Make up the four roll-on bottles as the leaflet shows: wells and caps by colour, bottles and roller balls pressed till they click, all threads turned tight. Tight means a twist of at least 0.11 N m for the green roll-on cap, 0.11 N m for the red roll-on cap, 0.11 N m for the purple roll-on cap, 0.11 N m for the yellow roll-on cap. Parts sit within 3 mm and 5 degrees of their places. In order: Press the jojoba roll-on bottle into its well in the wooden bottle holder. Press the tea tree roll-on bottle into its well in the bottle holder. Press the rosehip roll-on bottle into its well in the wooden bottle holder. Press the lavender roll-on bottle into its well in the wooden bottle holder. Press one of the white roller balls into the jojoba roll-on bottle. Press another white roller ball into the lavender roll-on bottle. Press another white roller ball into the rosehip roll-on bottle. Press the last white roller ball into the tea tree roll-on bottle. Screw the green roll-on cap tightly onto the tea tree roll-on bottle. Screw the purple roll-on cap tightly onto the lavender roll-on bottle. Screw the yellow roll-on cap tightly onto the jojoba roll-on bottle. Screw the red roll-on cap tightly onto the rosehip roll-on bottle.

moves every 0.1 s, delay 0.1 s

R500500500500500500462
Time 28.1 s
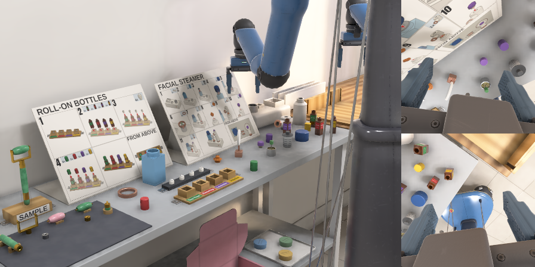C517 R642600772500600500600500502094e656567698 L534617744500600500600500502094e552584670

R499503500
R496509499501502500500
R491520498502504499500
R486532498503506499500
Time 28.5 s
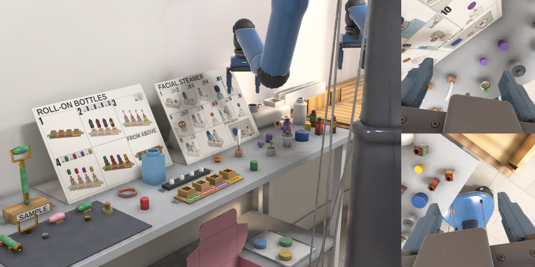C517 R640605772501600501600499499066e656568696 L535617744500600500600500502094e552584670

R482542498503508499500
R480549498504510499500
R480551498505510499500
R481552498506510500500
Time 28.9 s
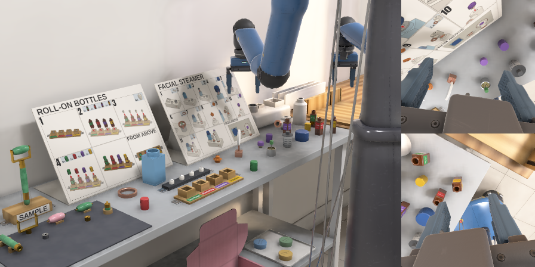C517 R632625771503600506599498486056e652572691 L534617744500600500600500502094e552584670

R485546499505508501500
R490538499504505501500
R494527500503503501500
R497517500
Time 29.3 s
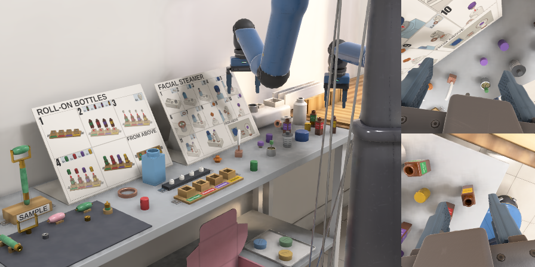C517 R627642771503599512597500477056e650573689 L534617744500600500600500502094e552584670

R499508500
R500503500500500500500
hold
hold
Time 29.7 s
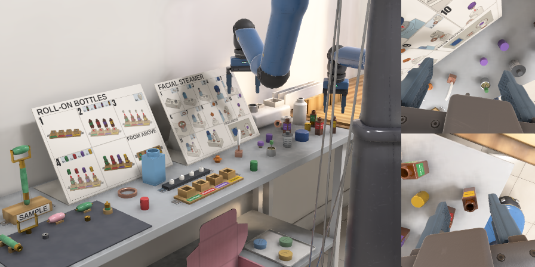C517 R627645771503599512597500476056e650572689 L534617744500600500600500502094e552584670

hold
R500501499
R500503499
R500505498
R500505499
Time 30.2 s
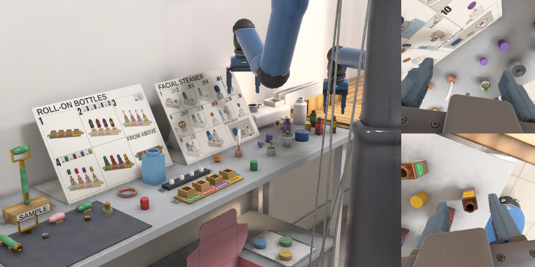C517 R627646771503599512597500476056e650572689 L534617744500600500600500502094e552584670

R500506498
R499505499
R499505498
R500505499
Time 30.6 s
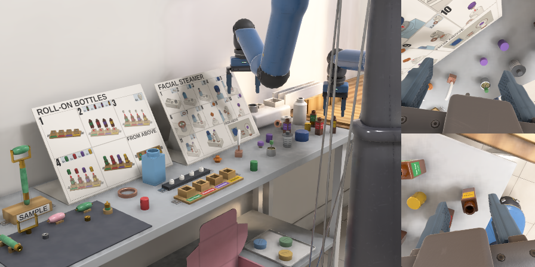C517 R626648770503599512597500476056e650572689 L534617744500600500600500502094e552584670

R500506498
R500505499
R500505498
R500505499
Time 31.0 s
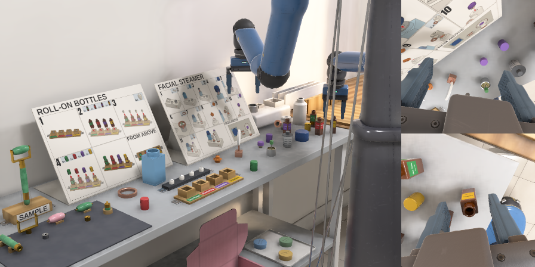C517 R626651770503599512597500476056e650572689 L534617744500600500600500502094e552584670

R500505499
R500505499
R500505499
R500505499
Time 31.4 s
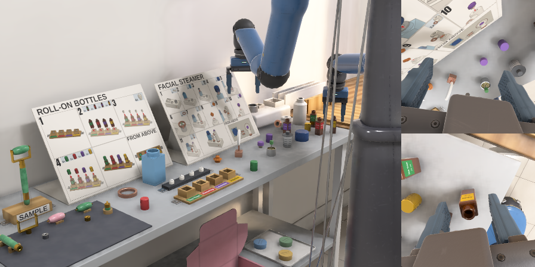C517 R626654769503599512597500476056e650572690 L534617744500600500600500502094e552584670

R500505500
R500505500
R500505500
R500505500
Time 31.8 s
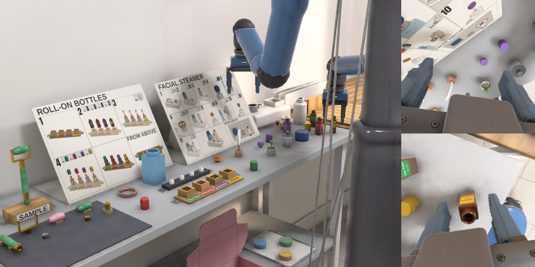C517 R626656769503599512597500476056e649571691 L534617744500600500600500502094e552584670

R500505500
R500505500
hold
hold
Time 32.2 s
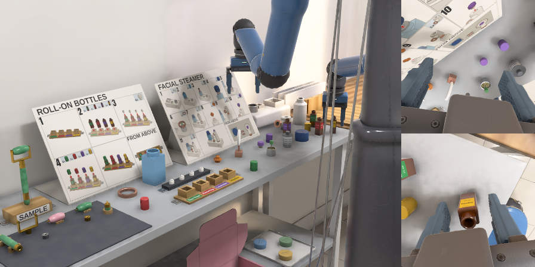C517 R626658769503599512597500476056e649570692 L534617744500600500600500502094e552584670

hold
R500500499500500500460
R500500499500500500460
R500499500500500500460
R500499500
R500500500500500500460
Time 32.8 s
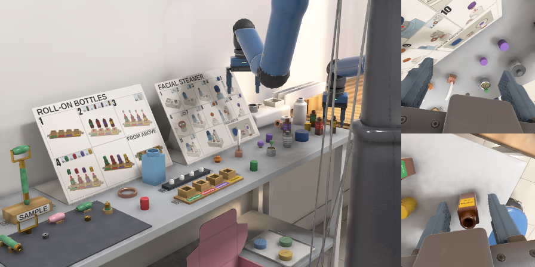C517 R626658769503599512597500476041e649570692 L534617744500600500600500502094e552584670

R500500499500500500467
hold
R500496500
R500490500
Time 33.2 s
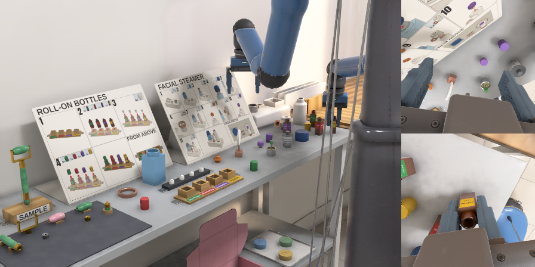C517 R626658769503599512597500476026e649570691 L534617744500600500600500502094e552584670

R500483499
R500477496 L500499499
R499471487499498500500
R498466476497496500500
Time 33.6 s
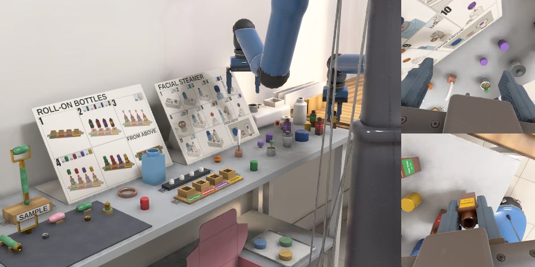C517 R626649768503599512597500477026e651575685 L534617744500600500600500502094e552584670

R497465465496496500500
R495467457497495500500
R494471452497495500500
R494475450496495500500
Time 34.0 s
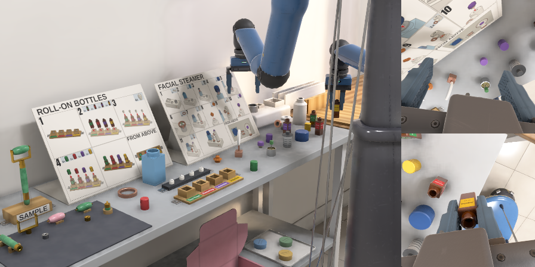C517 R625635752502600508599500484026e654583671 L534617744500600500600500502094e552584670

R493479448496495500500
R493483447496495500500
R493491447497494500500
R493501449497494501500
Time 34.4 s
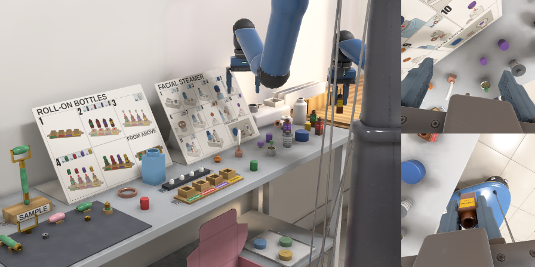C517 R622626729501600504600499491026e657589656 L534617744500600500600500502094e552584670

R494510458497496501500
R495517469497497500500
R497517481
R499514492
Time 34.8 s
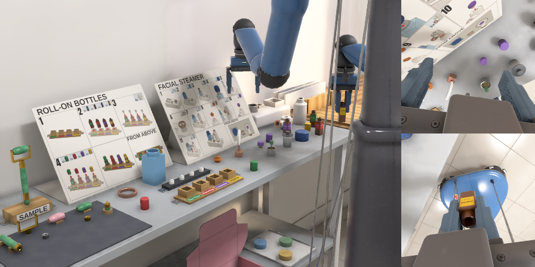C517 R619631713501600501600499497023e661591647 L534617743500600500600500502094e552584670

R500508498
hold
hold
hold
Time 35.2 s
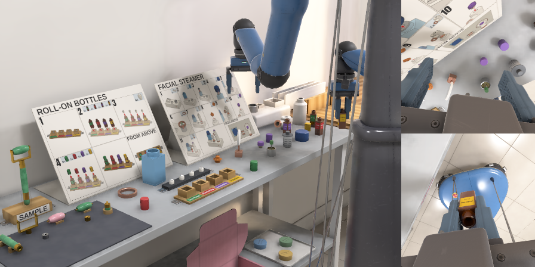C517 R619634712500600500600500497023e662591646 L534617744500600500600500502094e552584670

B500500503
B499502510
B499503519
B499505528
B498506537
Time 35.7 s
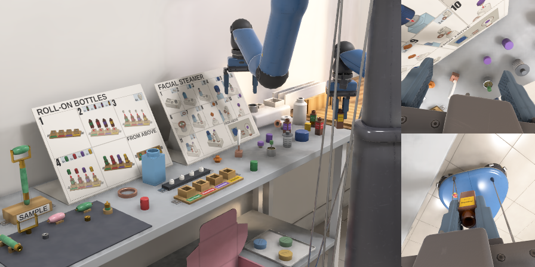C517 R615634712500600500600500501023e659591648 L529617740500600500600500506094e548584666

B497507545
B497508552
B497510559
B496511565
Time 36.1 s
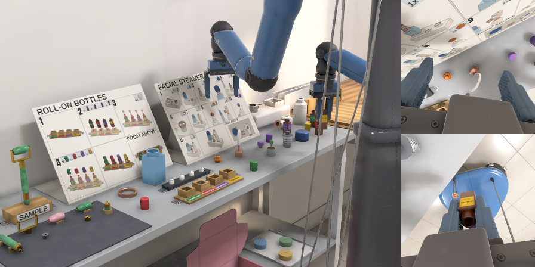C517 R597634709500600500599500516023e650591653 L508617725500600500598500521094e537584653

B496511570
B496511574
B495512577
B495512579
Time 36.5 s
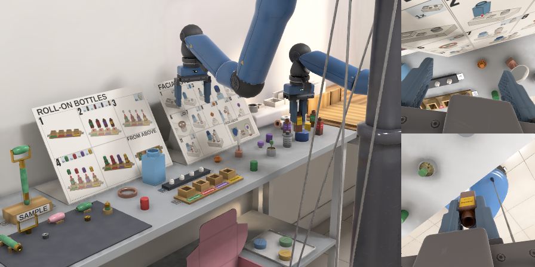C517 R572634701500600500593500537023e635591658 L482617697500600500591500542094e526584633

B495513581
B495513581
B495513580
B496512577
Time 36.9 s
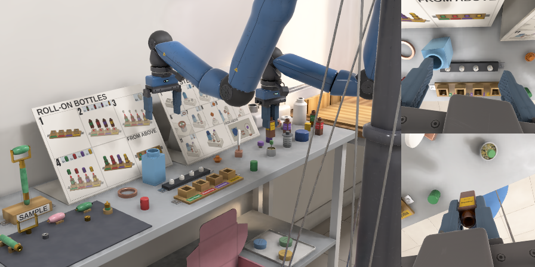C517 R547634685500600500581500559023e619591659 L460617659500600500578500563094e519584608

B496511574
B496511570
B496510566
B497509560
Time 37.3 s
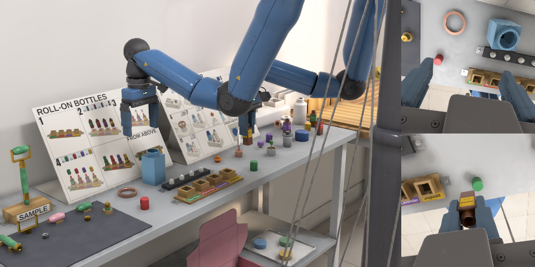C517 R528634666500600500566500575023e604591656 L449617622500600500562500578094e518584585

B497508553
B497508545
B498506537
B499504529
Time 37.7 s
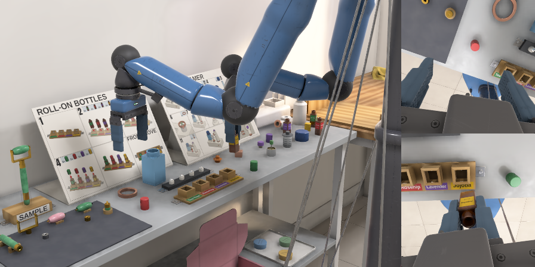C517 R518634651500600501554499584023e596591653 L447617594500600500549500587094e520584570

B499503520
B499502511
hold
hold
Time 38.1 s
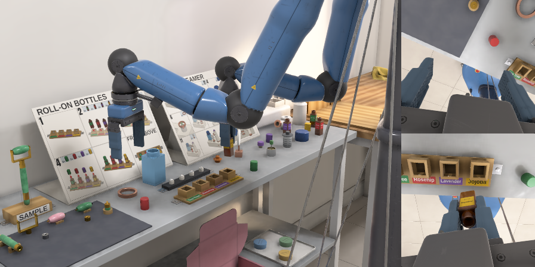C517 R515634645500600501549500587023e593591652 L447617585500600500545500589094e521584566

hold
hold
hold
hold
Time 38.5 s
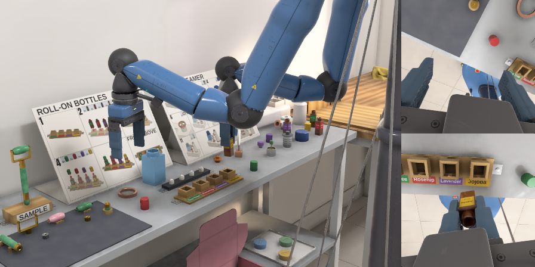C517 R515634646500600500549500587023e593591652 L447617586500600500545500589094e521584566

R501503504501503500500
R503508508503506500500
R503513512504509502500
R501516514505511505500
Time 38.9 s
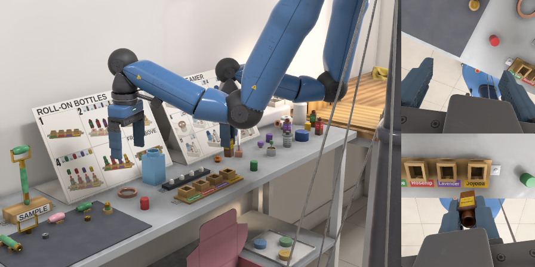C517 R516636648500600503554497584023e595591652 L447617585500600500545500589094e521584566

R500520513504511507500
R499522510502509507500
R499518506501506505500
R500513502
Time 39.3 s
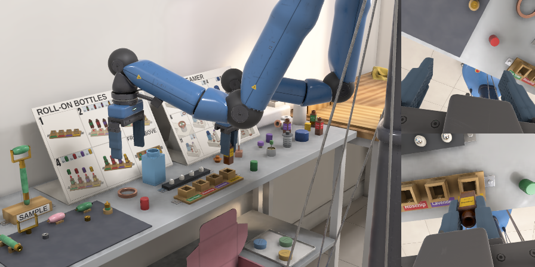C517 R516645653492599508567499575023e600591653 L447617585500600500545500589094e521584566

R500506500
hold
hold
hold
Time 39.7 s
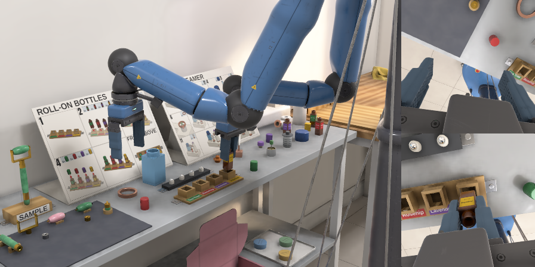C517 R515648653491599509567500574023e601591653 L447617585500600500545500589094e521584566

hold
R499501501498501499500
R498502503497501497500
R498505503
R499509501
